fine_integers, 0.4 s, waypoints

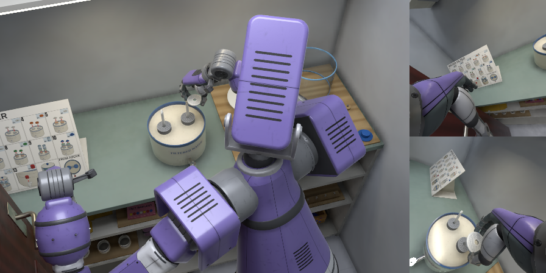R 501 -138 261, 1 0 -100, 94 34 1, 44, tips 15 16 124, 24 76 125, 7 75 125, -10 42 57. L 392 376 312, 0 0 -100, -100 0 0, 96, tips 15 12 123, 21 -106 124, 4 -106 125, -13 -107 122. Base. Camera -337 417 1307, 51 -36 -78, -61 -80 -3
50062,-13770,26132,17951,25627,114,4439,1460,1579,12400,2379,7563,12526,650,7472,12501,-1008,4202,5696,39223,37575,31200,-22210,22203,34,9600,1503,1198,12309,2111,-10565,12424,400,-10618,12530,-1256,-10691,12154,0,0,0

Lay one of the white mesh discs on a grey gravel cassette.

55109,-4856,25707,15484,27173,233,2962,1569,2270,12367,2370,7105,12520,648,7191,12429,-1004,4125,5747,39217,37601,31164,-22217,22213,11,9600,1503,1198,12309,2111,-10565,12424,400,-10618,12530,-1256,-10691,12154,0,4,0
